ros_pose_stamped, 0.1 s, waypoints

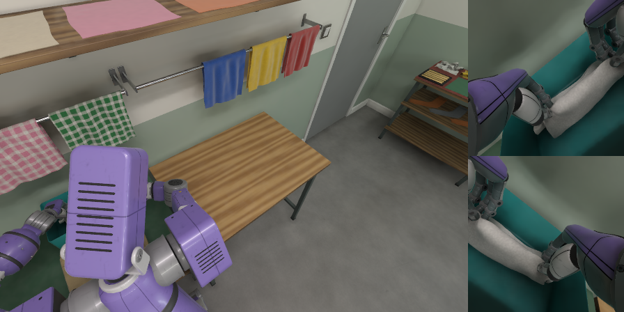R 632 33 81, 16 2 -99, 98 11 16, 0, tips 20 43 123, 22 57 126, 5 54 125, -13 49 122. L 632 189 82, 15 -2 -99, -98 13 -16, 0, tips 15 -42 123, 23 -57 126, 4 -56 125, -12 -50 122. Base. Camera -196 -114 1052, 52 -40 -75, -59 -80 2
right_pose: {position: {x: 0.6319, y: 0.0333, z: 0.0812}, orientation: {x: 0.663, y: 0.745, z: 0.059, w: 0.053}}
right_gripper: {position: 0.0000}
right_thumb: {thumb_x: 0.0205, thumb_y: 0.0430, thumb_z: 0.1229}
right_index: {index_x: 0.0224, index_y: 0.0572, index_z: 0.1261}
right_middle: {middle_x: 0.0054, middle_y: 0.0539, middle_z: 0.1252}
right_ring: {ring_x: -0.0130, ring_y: 0.0492, ring_z: 0.1218}
left_pose: {position: {x: 0.6323, y: 0.1895, z: 0.0821}, orientation: {x: -0.659, y: 0.748, z: -0.059, w: 0.052}}
left_gripper: {position: 0.0000}
left_thumb: {thumb_x: 0.0148, thumb_y: -0.0424, thumb_z: 0.1229}
left_index: {index_x: 0.0231, index_y: -0.0569, index_z: 0.1259}
left_middle: {middle_x: 0.0041, middle_y: -0.0557, middle_z: 0.1253}
left_ring: {ring_x: -0.0125, ring_y: -0.0502, ring_z: 0.1222}
base: {forward: 0.0000, left: 0.0000, turn_left: 0.000}

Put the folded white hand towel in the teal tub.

right_pose: {position: {x: 0.6246, y: 0.0333, z: 0.0763}, orientation: {x: 0.664, y: 0.746, z: 0.041, w: 0.037}}
right_thumb: {thumb_x: 0.0206, thumb_y: 0.0762, thumb_z: 0.1037}
right_index: {index_x: 0.0193, index_y: 0.0323, index_z: 0.1141}
right_middle: {middle_x: 0.0052, middle_y: 0.0433, middle_z: 0.1197}
left_pose: {position: {x: 0.6247, y: 0.1891, z: 0.0773}, orientation: {x: -0.659, y: 0.750, z: -0.041, w: 0.035}}
left_thumb: {thumb_x: 0.0204, thumb_y: -0.0748, thumb_z: 0.1043}
left_index: {index_x: 0.0191, index_y: -0.0333, index_z: 0.1147}
left_middle: {middle_x: 0.0048, middle_y: -0.0441, middle_z: 0.1194}
left_ring: {ring_x: -0.0124, ring_y: -0.0497, ring_z: 0.1220}
base: {forward: 0.0002, left: 0.0001, turn_left: 0.000}
